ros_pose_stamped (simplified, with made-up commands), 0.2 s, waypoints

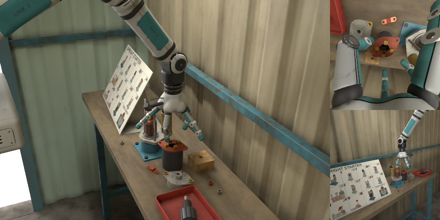R 648 77 149, 0 0 -100, 75 66 0, 89, tips 0 -53 147, 113 -37 129, 31 42 147, -31 43 146, -112 -36 129. Camera 132 -825 757, 42 78 -45, 88 -47 0
pose: {position: {x: 0.6477, y: 0.0771, z: 0.1488}, orientation: {x: -0.409, y: -0.912, z: 0.000, w: 0.001}}
gripper: {position: 0.0894}
thumb: {thumb_x: 0.0000, thumb_y: -0.0530, thumb_z: 0.1469}
index: {index_x: 0.1125, index_y: -0.0366, index_z: 0.1292}
middle: {middle_x: 0.0308, middle_y: 0.0425, middle_z: 0.1469}
ring: {ring_x: -0.0308, ring_y: 0.0426, ring_z: 0.1464}
little: {little_x: -0.1124, little_y: -0.0362, little_z: 0.1290}

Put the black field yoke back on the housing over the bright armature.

pose: {position: {x: 0.6481, y: 0.0756, z: 0.1373}, orientation: {x: -0.410, y: -0.912, z: 0.001, w: 0.000}}
gripper: {position: 0.0906}
thumb: {thumb_x: 0.0000, thumb_y: -0.0534, thumb_z: 0.1469}
index: {index_x: 0.1121, index_y: -0.0368, index_z: 0.1296}
middle: {middle_x: 0.0311, middle_y: 0.0432, middle_z: 0.1470}
ring: {ring_x: -0.0312, ring_y: 0.0433, ring_z: 0.1464}
little: {little_x: -0.1126, little_y: -0.0362, little_z: 0.1288}
